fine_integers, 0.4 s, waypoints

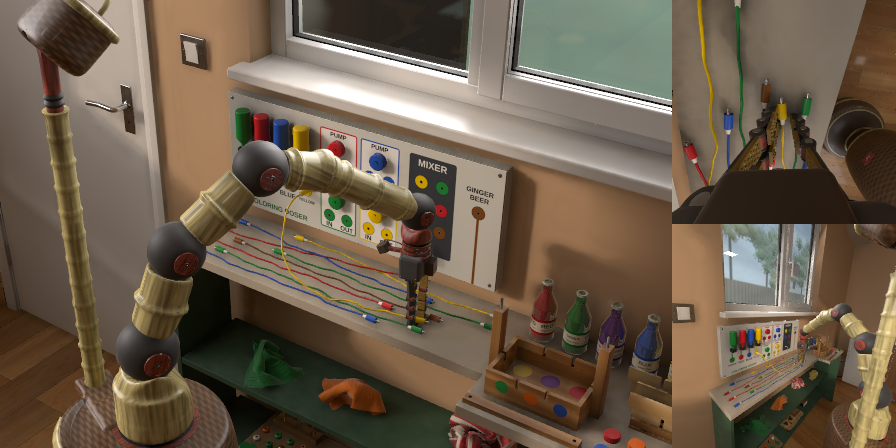R 663 -58 20, 1 0 -100, -84 -54 -1, 20. Base. Camera -512 -1530 1346, 47 73 -50, 84 -54 0
66341,-5771,2005,-27570,15035,-188,1979,0,0,0

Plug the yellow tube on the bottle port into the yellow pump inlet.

66350,-5803,1463,-27569,15039,-190,1176,2,0,0
